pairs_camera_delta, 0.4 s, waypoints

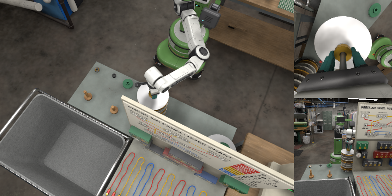R 36 -31 1328, 1 37 93, -27 -89 36, 52. Base. Camera 1548, -1 -37 -93

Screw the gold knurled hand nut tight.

position x=+0 y=+0 z=+0 rotation rx=+0.3 ry=+8.0 rz=+20.2 grip=-10 | base forward=+0 left=+0 turn_left=+0.0
